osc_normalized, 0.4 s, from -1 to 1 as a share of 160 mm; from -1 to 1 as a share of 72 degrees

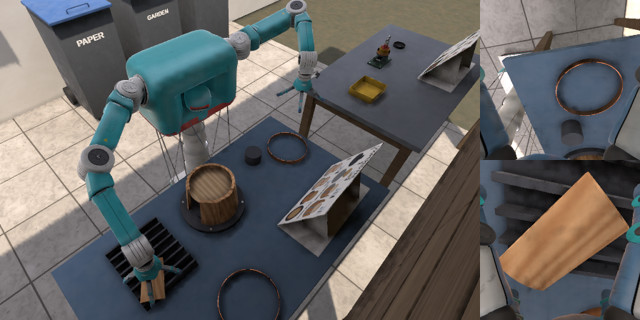R 528 -547 56, 0 -1 -100, 52 86 -1, 126, tips 0 -88 114, 89 0 114, 0 88 114, -89 0 114. L 334 404 186, 0 0 -100, 78 62 0, 126, tips 0 105 99, 104 0 100, 0 -104 100, -104 0 100. Base. Camera 972 -570 1067, -48 44 -76, 67 74 1

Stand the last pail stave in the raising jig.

[0.001, 0.001, -0.023, 0.000, 0.000, 0.000, -1.00, 0.000, 0.000, 0.000, 0.000, 0.000, 0.000, 0.000, 0.000, 0.000, 0.000, 0.000, 0.000, 0.000, 0.000, 0.000, 0.000, 0.000, 0.000, -1.00, 0.000, 0.000, 0.000, 0.000, 0.000, 0.000, 0.000, 0.000, 0.000, 0.000, 0.000, 0.000, 0.000, 0.000, 0.000]
